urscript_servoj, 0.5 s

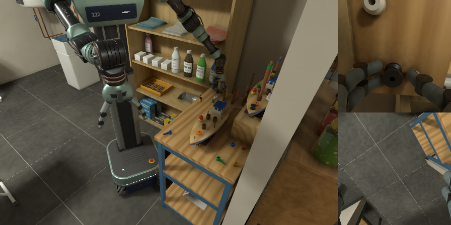R joints 46 -18 63 -13 -110 -82, 615 -88 353, 0 0 -100, 0 100 0, 126, tips 0 -75 146, 12 74 147, -12 74 147. L joints -22 47 44 72 -41 -16, 139 668 18, 1 7 -100, -86 -50 -4, 32, tips 0 25 145, 12 -25 147, -12 -25 147. Torso joints 931. Base. Camera 1148 -138 785, -73 30 -62, 38 92 0
servoj([0.7998, -0.3065, 1.1006, -0.2254, -1.9164, -1.4251]) # right
rq_move(0) # right
set_thumb([0.000, -0.075, 0.146]) # right
set_index([0.012, 0.074, 0.147]) # right
set_middle([-0.012, 0.074, 0.147]) # right
servoj([-0.3877, 0.8140, 0.7736, 1.2590, -0.7078, -0.2713]) # left
rq_move(190) # left
set_thumb([0.000, 0.025, 0.145]) # left
set_index([0.012, -0.025, 0.147]) # left
set_middle([-0.012, -0.025, 0.147]) # left
set_torso([0.931])
set_base([0.000, 0.000, 0.0000])

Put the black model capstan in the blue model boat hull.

rq_move(223) # left
set_thumb([0.000, 0.016, 0.145]) # left
set_index([0.012, -0.016, 0.147]) # left
set_middle([-0.012, -0.016, 0.147]) # left
set_base([0.000, 0.000, -0.0002])
